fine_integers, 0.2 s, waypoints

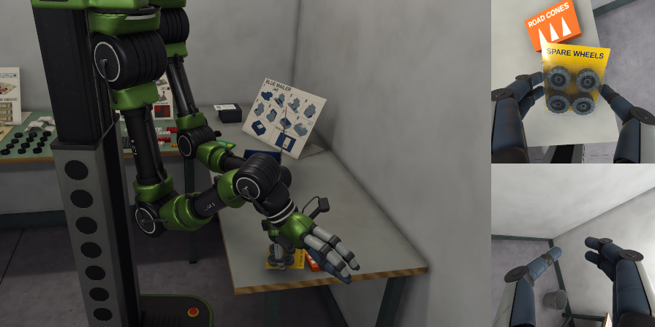R 515 -539 1119, 68 -67 -29, -13 -50 86, 33, tips 0 -26 146, 12 25 147, -12 25 146. L 464 -183 860, 26 15 -95, -20 -96 -21, 78, tips 0 47 145, 12 -48 147, -12 -48 147. Base. Camera 310 -1077 1613, 3 89 -46, 100 -2 4
51503,-53894,111861,19309,3233,8472,3333,0,-2558,14568,1151,2512,14659,-1152,2457,14646,46369,-18304,85951,-29172,3337,-3659,7833,0,4708,14531,1152,-4840,14659,-1151,-4831,14670,0,0,0

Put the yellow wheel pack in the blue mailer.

51494,-53850,111893,19298,3241,8463,3350,0,-2587,14574,1152,2549,14667,-1151,2494,14655,45925,-17008,87020,-26798,8035,-5610,6344,0,2837,14345,1151,-3170,14562,-1151,-3260,14575,9,-16,-2
